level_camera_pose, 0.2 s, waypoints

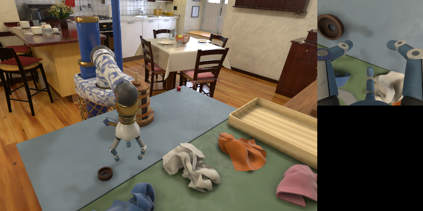R -94 542 591, -1 100 0, 79 0 62, 79, tips 0 -48 147, 41 24 147, -41 24 147. Base. Camera 598, 2 49 87, 100 -4 0
R477636398499600500579500562079t500500500i500500500m500500500 B500500500

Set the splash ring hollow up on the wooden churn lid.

R477636398499600500579500562080m499501500 B499487500
